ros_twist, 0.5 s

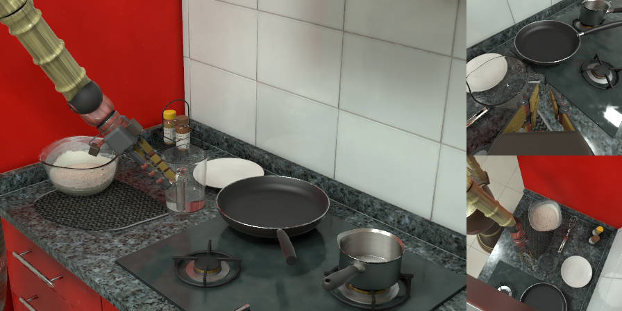R 520 294 116, 65 2 -76, 2 -100 0, 26. Camera 771 -1302 898, -5 91 -41, 100 5 0

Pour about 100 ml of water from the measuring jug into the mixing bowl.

twist: {linear: {x: 0.084, y: -0.002, z: -0.099}, angular: {x: 0.00, y: 0.01, z: 0.01}}
gripper: {position: 0.026}
